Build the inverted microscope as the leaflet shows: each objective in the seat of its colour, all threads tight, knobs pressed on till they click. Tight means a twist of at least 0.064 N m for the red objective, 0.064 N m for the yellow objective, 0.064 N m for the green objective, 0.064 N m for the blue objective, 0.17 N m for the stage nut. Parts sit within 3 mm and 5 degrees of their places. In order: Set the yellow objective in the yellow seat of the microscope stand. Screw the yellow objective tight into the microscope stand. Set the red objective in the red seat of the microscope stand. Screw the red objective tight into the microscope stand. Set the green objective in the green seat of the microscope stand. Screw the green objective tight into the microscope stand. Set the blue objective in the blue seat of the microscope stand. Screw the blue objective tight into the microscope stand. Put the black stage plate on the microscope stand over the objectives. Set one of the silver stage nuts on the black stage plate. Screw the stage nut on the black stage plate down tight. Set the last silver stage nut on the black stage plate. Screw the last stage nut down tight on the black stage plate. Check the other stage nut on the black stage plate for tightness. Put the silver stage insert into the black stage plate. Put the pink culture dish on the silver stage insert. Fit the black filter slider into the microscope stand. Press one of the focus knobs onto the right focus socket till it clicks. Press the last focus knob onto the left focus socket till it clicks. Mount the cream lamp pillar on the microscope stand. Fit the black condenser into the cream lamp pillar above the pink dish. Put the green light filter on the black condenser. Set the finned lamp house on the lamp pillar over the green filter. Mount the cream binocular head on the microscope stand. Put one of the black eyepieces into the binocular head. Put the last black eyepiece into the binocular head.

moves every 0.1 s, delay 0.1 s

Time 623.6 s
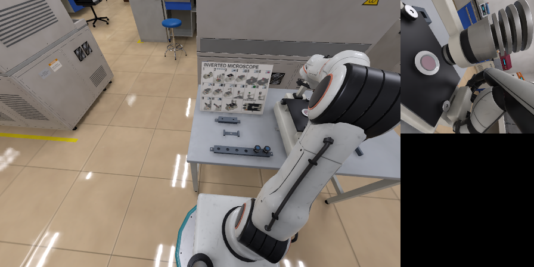C553 R640634350495586449600500490093t522508677i534623678m509623678r486561580l469559572e564541297

R500503499
R499503499
R499503499
R499502499
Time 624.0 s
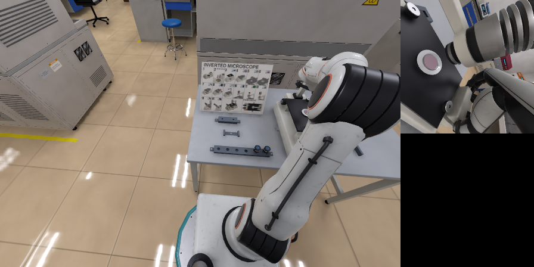C553 R640637350495586449600500490093t522508677i534623678m509623678r486561580l469559572e564542298

R500497499
hold
hold
hold
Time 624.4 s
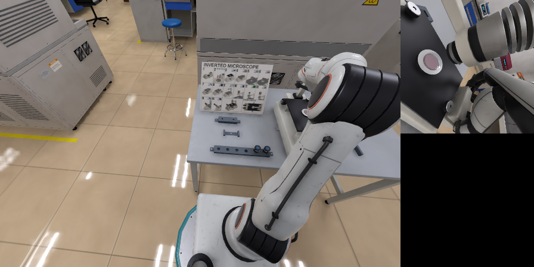C553 R640637350495586449600500490094t522508677i534623678m509623678r486561580l469559572e564542297

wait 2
R499499499t499532497i499483499m500485498
Rt499513500i500493500m500494499
Rt500499500i500501500m500501500
Rt500499500i500501500m500501500
Rt500499500i500502500m500502500
Rt500499500i500502500m500502500
Rt500496500i500504500m500505500r500500501l500500501
Rt500495500i500505500m500505500r500498506l500500504
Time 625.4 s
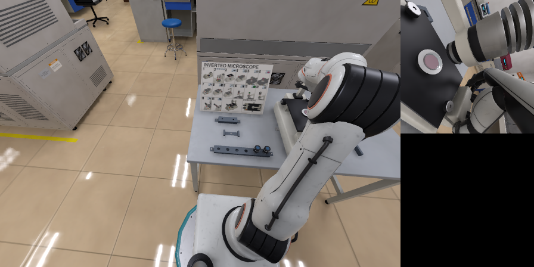C553 R640636351495586449600500490100t522505677i534626678m509627678r486561580l469559572e564542298

Rt500497500r500498505l501497507
Rr500498509l501498504
Rl501498506
R500494502r500499507l501499505
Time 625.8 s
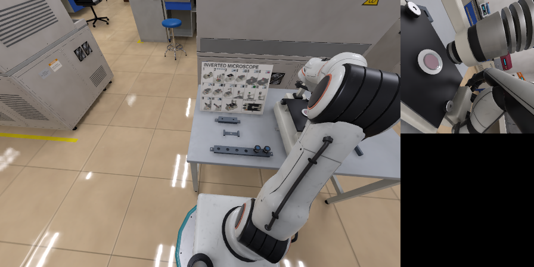C553 R640636350495586449600500490108t522501677i534631678m509631678r486558590l469557579e564542298

R501487506r500500503l501498504
R501477513r500500502l500500502
R502468519l500500502
R502464519
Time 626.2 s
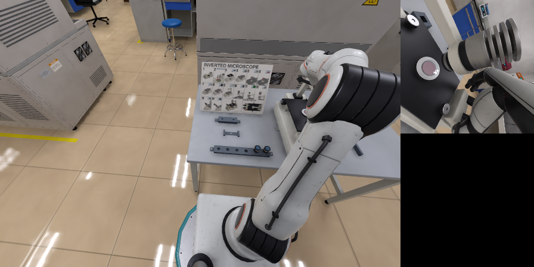C553 R641627356495586449600500490108t522501677i534631678m509631678r486558593l469556584e565543299

R501465514
R500468507
R500471502
R500477499t499500500
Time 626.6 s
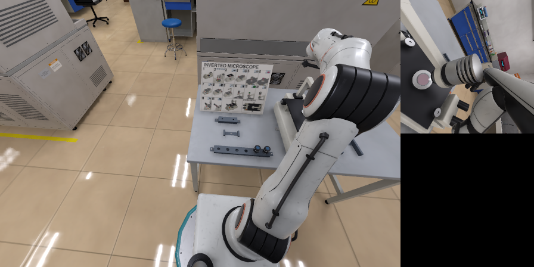C553 R641614360495586449600500490108t522501677i534631678m509631678r486558593l470556585e565544301

R500483498
R500491498
R500496499
R500499499
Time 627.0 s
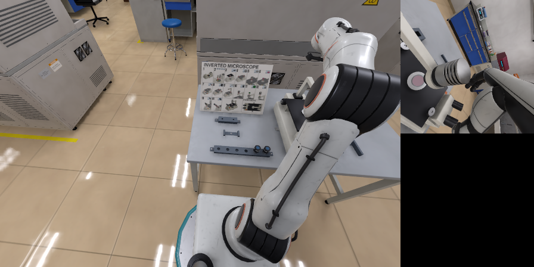C553 R641609360495586449600500490108t521501677i534631678m509631678r486558593l470556585e565543300

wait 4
R500500498
hold
hold
hold
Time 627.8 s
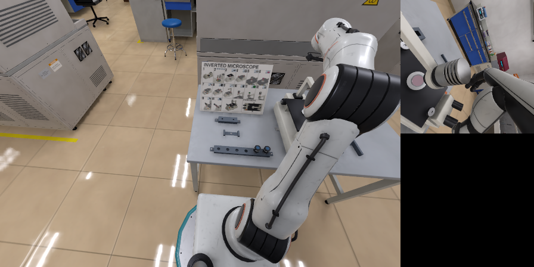C553 R641609360495586449600500490108t521501677i534631678m509631678r486558593l470556585e565543300

Ri499501500
Rt500497500i497505500m499485497
Rt500491500i493511500m497459482
Rt500486499i491513499m499438451
Rt500487498i491510498m501454441
Ri495506499m502477452
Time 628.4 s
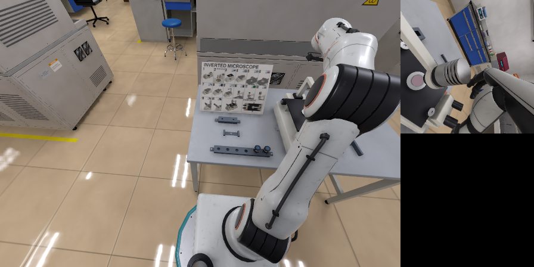C553 R641609360495586449600500490099t521489676i525645677m507573641r486558593l470556585e565543300

hold
Rm500498491
hold
hold
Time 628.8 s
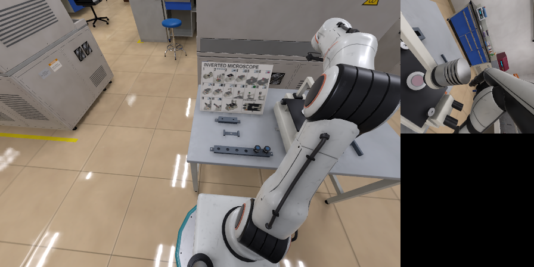C553 R641609360495586449600500490099t521484675i522648677m508562605r486558593l470556585e565543300

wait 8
R494494498t500510502i499496501
R487490496501502500500t500516502i499491502
R474492493504506499500t501516501i500487501
R463497490506512499500t500511500i500492499
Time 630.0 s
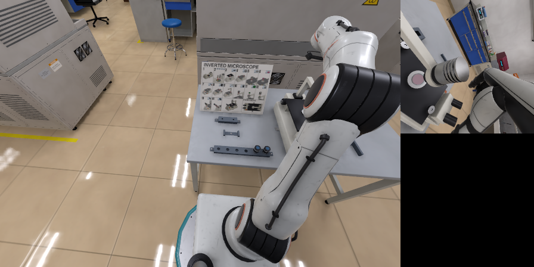C553 R638607359494587450599500488081t521497677i521637680m508562605r486558593l470556585e562541297

R456498487509519498500t500511500i500495498
R456500486512526496500t500513500i500494499
R457508486513529495500t500512500i500489500
R459519487512529494500t500510500i500488500
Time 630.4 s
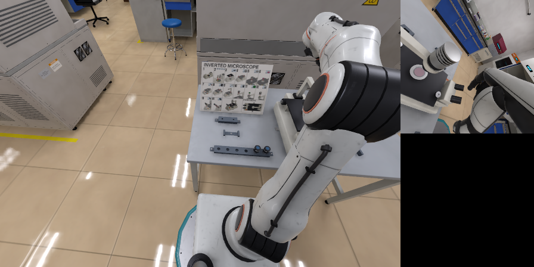C553 R619608355487594469591499458061t521512677i521628678m508562605r486558593l470556585e556536289

R460534488511528493500t500509500i500488500
R462546488510527492500t500509500i500488500
R465553489508525493500t500508500i500488500
R468556491507523493500t500509500i500488500
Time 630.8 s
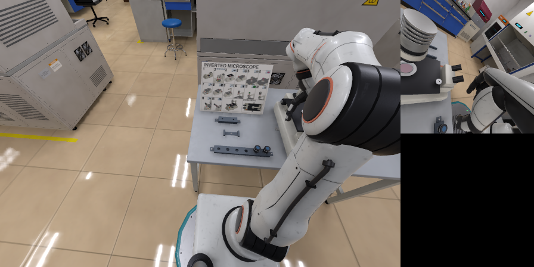C553 R603625351490599491566499425041t521524677i521611678m508562605r486558593l470556585e552534284

R472555492505519493500t500502500i500496500l501500499
R474552493503514495500t501514498i501486498m500500497r500500497l501500497
R480543495502509497500t500502500i500497500m500500501r500500501l501500500
R486532496502505499500t500508499i500491499m501500500r499500500l500500499
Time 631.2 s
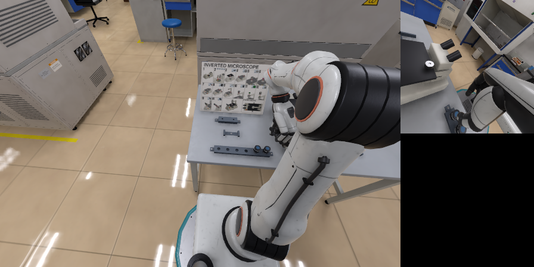C553 R593646349499600498547499412029t522532676i522602678m509562604r486558592l470556584e551535288

R493520497t499496501i499504501m500500502r500500502l500500502
R497512498l500500501
R500506499500500501500
R500503500t500498500
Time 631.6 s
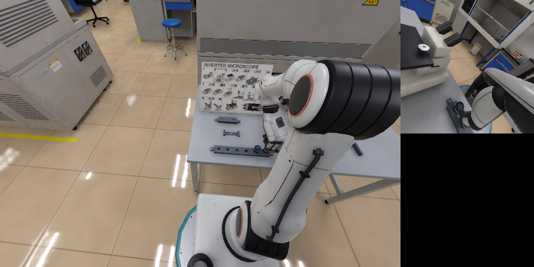C553 R589657348500600500543499410027t521533677i522600678m509562605r486557594l470556585e551537292

hold
hold
hold
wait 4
R500510499
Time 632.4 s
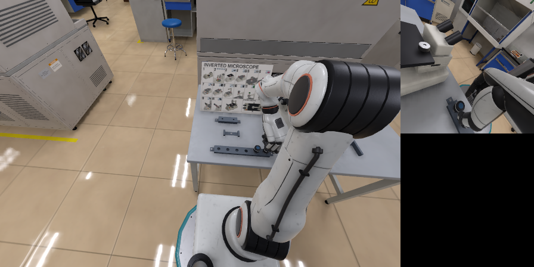C553 R589657348500600499543500410028t521532677i522601678m509562605r486557594l470556585e551537292

R501519499
R500522499
R500517499
R500509499
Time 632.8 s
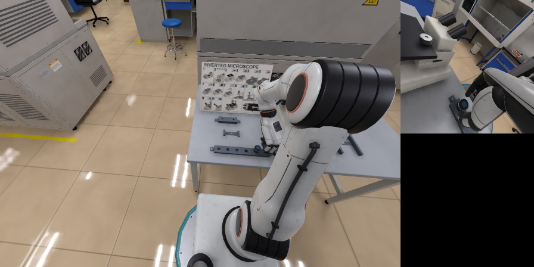C553 R589665348500600499543499410028t521532677i522601678m509562605r486557594l470556585e552539297

hold
hold
Rt501504500i500497500
Rt501506500i500494500
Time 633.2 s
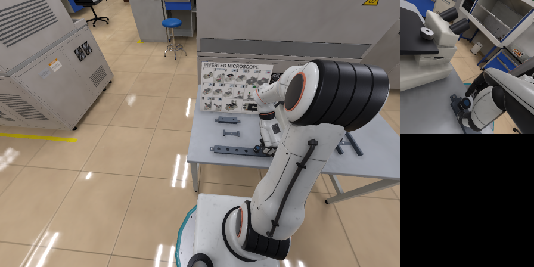C553 R589666348500600499543499410028t521532677i522601678m509562605r486557594l470556585e552539297

Rt500506500
Rt500505500i500494500
Rt500504500i500494500
Rt500504500i500494500
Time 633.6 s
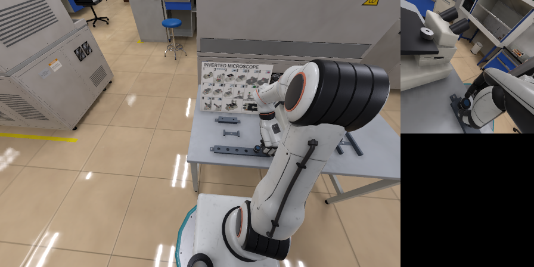C553 R589666348500600499543500410018t522539677i522594678m509562605r486557594l470556585e552539297

Rt500504500i500494500
Rt499500500i500497500
Rt500508498i501491497m500500498r500500498l500500499
Rt501517495i502484494m500500495r500500496l500500496
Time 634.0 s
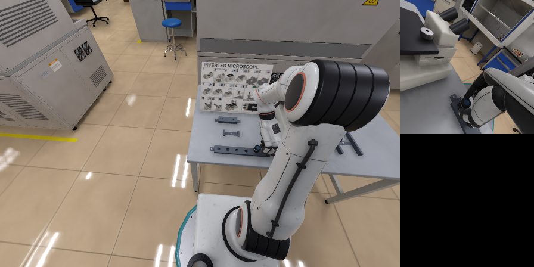C553 R589666348500600499543500410014t522540677i522590679m509562605r486557594l470556585e552539297

Rt502524493i503478493r500500496l501500496
Ri503479493m500500495r500500496l501501496
Rm500500496r499500496l501501496
Rm500500496r499500496
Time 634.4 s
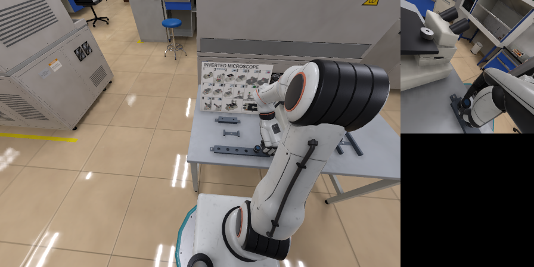C553 R589666348500600499543499410012t521542676i522589678m509562599r486557589l470556580e552539297

Rm500500496r500501496l500501497
R500498499m500500496r500501496l500501497
R500491499m500500496r500501496l500501497
R502481498m500500496r500501496l500501497
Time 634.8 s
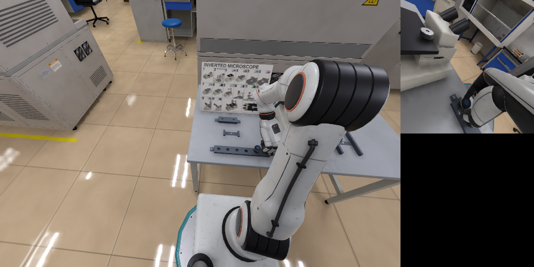C553 R589666347500600499543499410012t522542676i522589678m509562594r486558583l469558575e552539296

R509469492501502501500
R518460485503506503500m500501497r499502498l500501498
R528455477506513507500
R535453471509519510500
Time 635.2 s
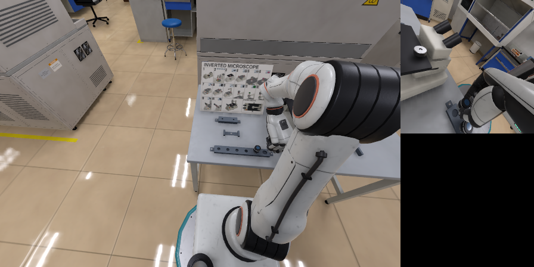C553 R594652343497600503537504407012t521542676i522589678m509563590r486560580l469559573e552534283

R538454468512523512500
R539457468515525512500
R539460469516526511500
R540461468516526509500
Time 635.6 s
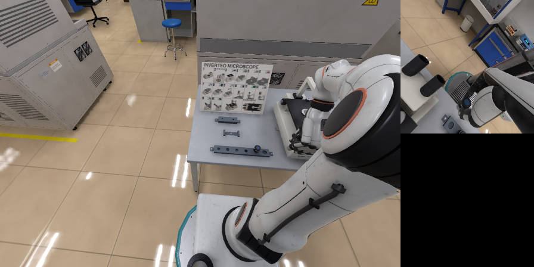C553 R609632332484595527500528404012t521542676i522589678m509563589r485560580l469559572e553531269

R541463470517526507500
R542465472518526505500
R543470476517524503500
R542477483515521501500
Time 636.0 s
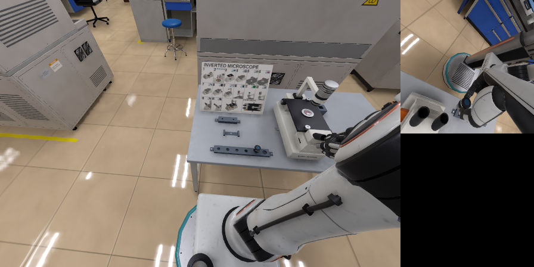C553 R627616322491582557461550422012t521542676i522589678m509563589r485560580l469559572e553530263

R536489494511515500500
R529500505507510499500
R520510514504507499500
R512517520502504499500
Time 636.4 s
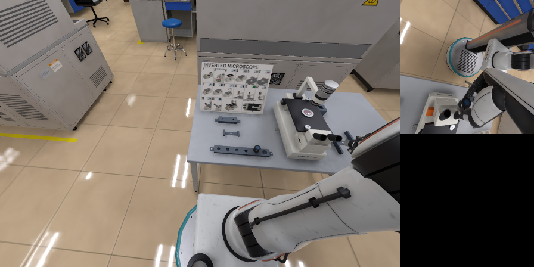C553 R643612321503572569446559440012t522542676i522589678m509563589r485560580l469559572e560532265

R505516518501502499500
R501512513
R499506507
R498504504
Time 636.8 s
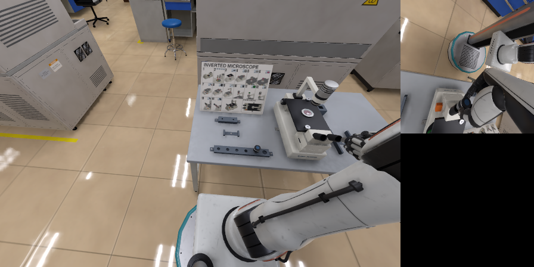C553 R646618327505571570444560443012t521542676i522589678m509563589r485560580l469559572e563532266

hold
R499500501501500499500
hold
hold
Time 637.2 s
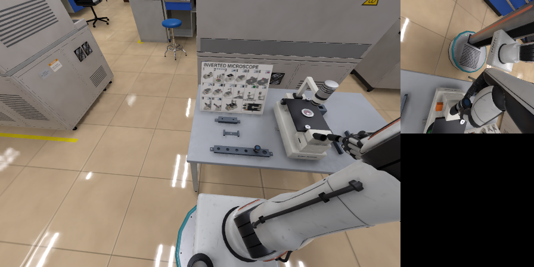C553 R646619329505571571445561443012t521542676i522589678m509563589r485560580l469559572e563532266

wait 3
R499500500
R499500501
hold
R499499500
hold
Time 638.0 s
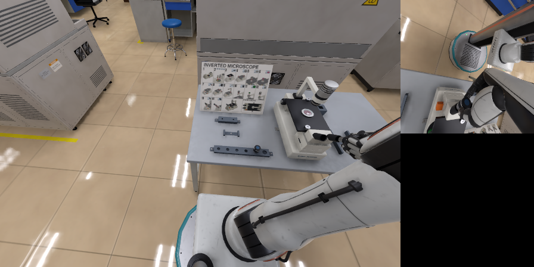C553 R645619329506571571445561443012t521542676i522589678m509563589r485560580l469559572e563532267

hold
R499500501499500500500
R499501502
R499502503499500501500
R499502504499499501500
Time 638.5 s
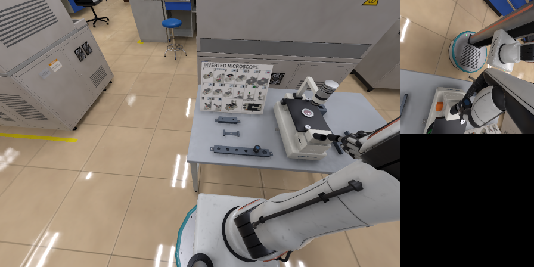C553 R645620329505572570444560443012t521542676i522589678m509563589r485560580l469559572e563533267

R499502504
R499503504499500500500
R499503503
R500503504
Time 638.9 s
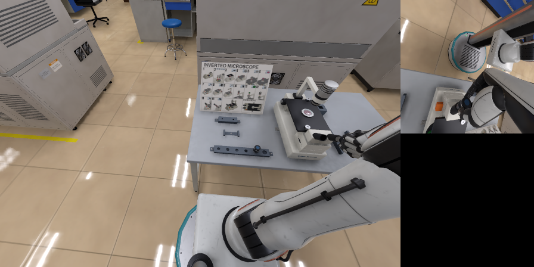C553 R645621331504573569444559441012t521542676i522589678m509563589r485560580l469559572e565533268

R500503504
R499503504
R499503503
R500503503
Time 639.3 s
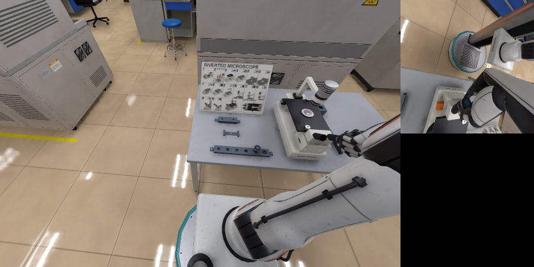C553 R645623333504573569444559441012t522542676i522589678m509563589r485560580l469559572e565533269

R500504504
R500504504
R499503503
R499502503
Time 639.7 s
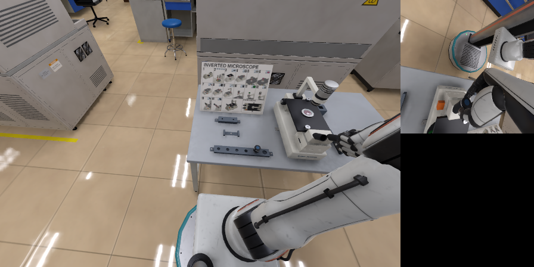C553 R645625335504573569444559441012t522542676i522589678m509563589r485560580l469559572e566534270

R499502503
hold
R499499500
hold
hold
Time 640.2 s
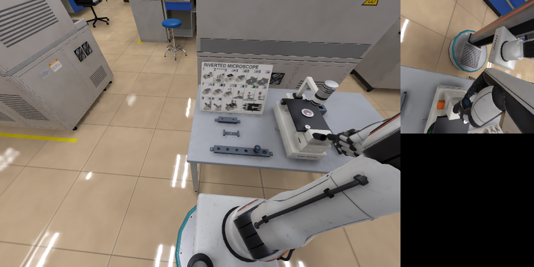C553 R645625335504572569444559441012t522542676i522589678m509563589r485560580l469559572e566534270

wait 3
R499500500t501514496i502487496
Rt500502500i500498500
Rt500499500i500501500
Rt500499500i500501500
Rt500499500i500502500
Rt500498500i500502500
Rt500495500i500506500m500500503r500499502l501498503
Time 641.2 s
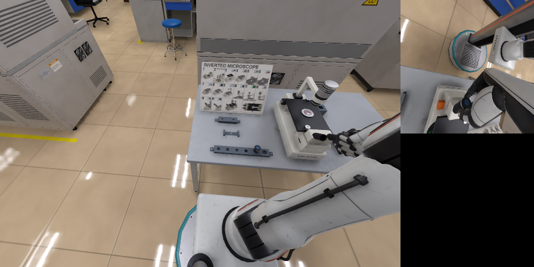C553 R645625335504573569444559441016t521539677i522591678m509563589r485560580l469559572e566534270

Rm500500506r500499505l500499505
Rt500498500m500496508r500499505l501496506
Rm500499509r500498509l501498507
R500497498m500501506l501500505
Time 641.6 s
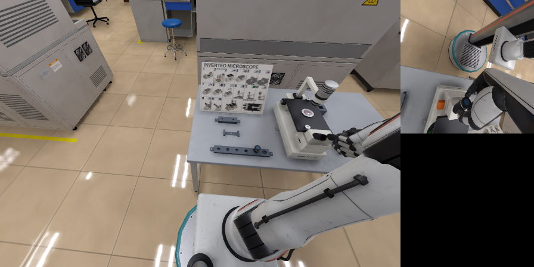C553 R645625335504573569444559441023t521535677i522597678m509562595r486559584l469557577e566534270

R499492493m500502505r500499506l500501504
R498486486r500500503l501500503
R497480481m499500503r500500502
R494478480t500496500i499504500m499500503
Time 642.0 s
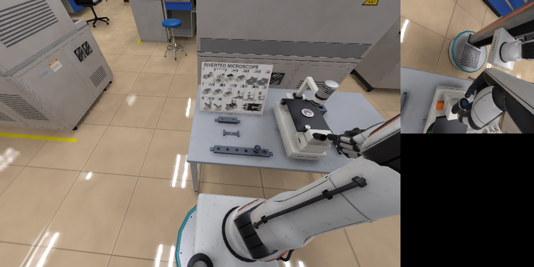C553 R645621331505572569444559441023t521535677i522597678m509562603r486557593l470556584e563533267

R486483484498500500500
R476490490496500500500t500497500m500500501
R464499500493500501500i500501500
R454508508490500501500
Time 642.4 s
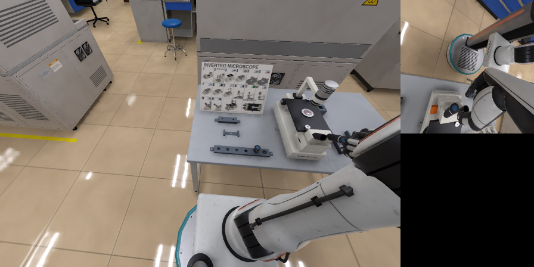C553 R638615325505575566444557440028t521532677i521601678m509562605r486557593l470556584e554531264

R449516516485499502500
R446521521482499502500
R447524524480500503500
R448527525480500503500
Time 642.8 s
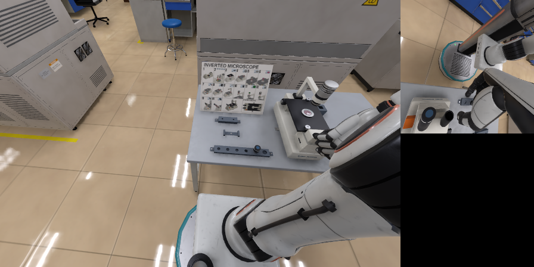C553 R616623330504588548444542429028t521532677i522601678m509562605r486557593l470556584e550530264

R450530526480500503500
R452532526481500503500
R453533526481500503500
R454535526483500503500
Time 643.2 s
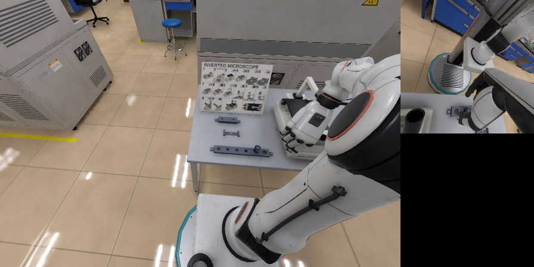C553 R595636339503598519443517420028t521532677i522601678m509562605r486557593l470556584e556533279

R458537524487500502500
R465535519492500502500
R475529513496500502500
R485521508499500502500
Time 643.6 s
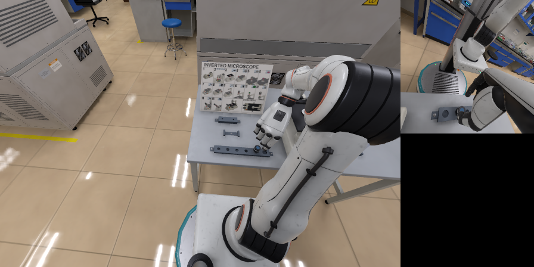C553 R578651347502600500443501418028t521532677i522601678m509562605r486557593l470556584e558539295

R493514504
R498509501
R500505500
R501503499
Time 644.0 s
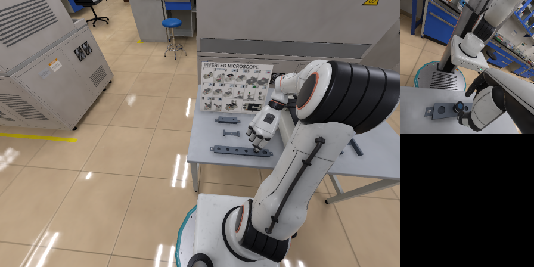C553 R576657349501600499443499418028t521532677i522601678m509562605r486557593l470556584e558540298

R500501499
hold
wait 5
R501499499
hold
